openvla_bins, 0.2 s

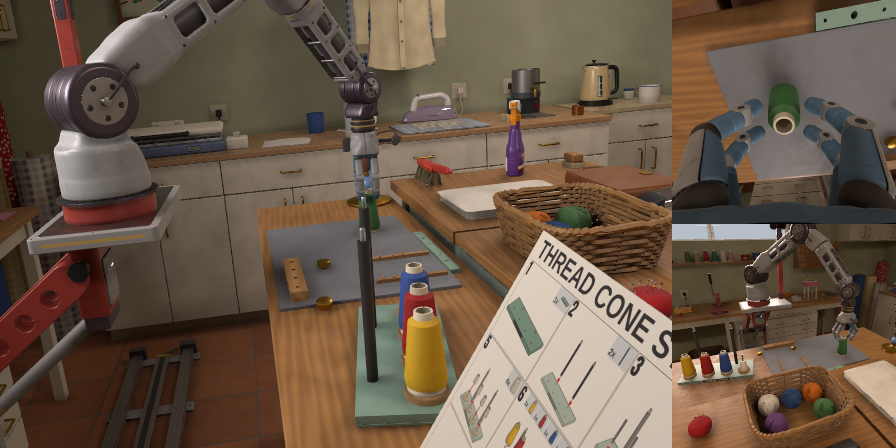R 78 -82 1549, 8 96 27, 3 27 -96, 47, tips 18 -31 147, 18 31 147, -18 32 146, -18 -32 147. Base. Camera 458, -8 -96 -27

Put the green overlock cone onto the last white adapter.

129 140 132 128 128 128 95 128 128 128 128 128 128 128 128 128 128 128 128 128 128 128
